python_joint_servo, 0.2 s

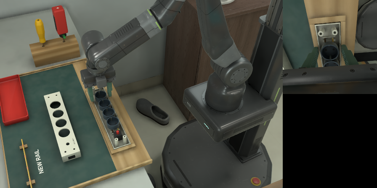R joints 7 33 86 0 61 87, 534 -126 46, 0 0 -100, -100 8 0, 56. Torso joints 302. Camera 789 701 910, -32 -63 -71, -89 45 0
arm.servo_j([0.126, 0.581, 1.497, -0.001, 1.064, 1.521])
arm.gripper.move(0.056)
torso.move(0.302)

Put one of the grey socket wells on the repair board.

arm.servo_j([0.125, 0.581, 1.496, 0.000, 1.066, 1.521])
arm.gripper.move(0.033)
